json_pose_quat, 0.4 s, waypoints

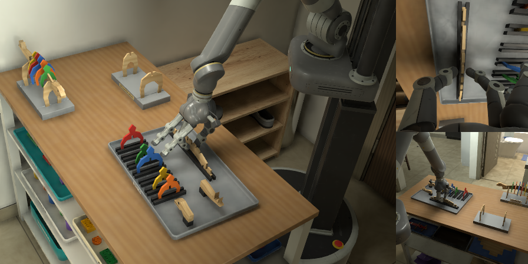R 465 347 58, 7 5 -100, 80 60 9, 17, tips 0 -21 176, 30 124 157, 0 19 179, -30 123 158. Camera 418 1649 1127, 2 -79 -62, -99 -10 9
{"arm": {"position": [0.465, 0.347, 0.058], "rotation": [0.022, 0.447, 0.893, 0.039], "gripper": 0.017, "thumb": [0.000, -0.021, 0.176], "index": [0.030, 0.124, 0.157], "middle": [0.000, 0.019, 0.179], "ring": [-0.030, 0.123, 0.158]}}

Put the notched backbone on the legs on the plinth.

{"arm": {"position": [0.464, 0.347, 0.052], "rotation": [0.021, 0.444, 0.895, 0.043], "gripper": 0.002, "thumb": [0.000, -0.013, 0.176], "index": [0.030, 0.124, 0.158], "middle": [0.000, 0.010, 0.178], "ring": [-0.030, 0.124, 0.157]}}
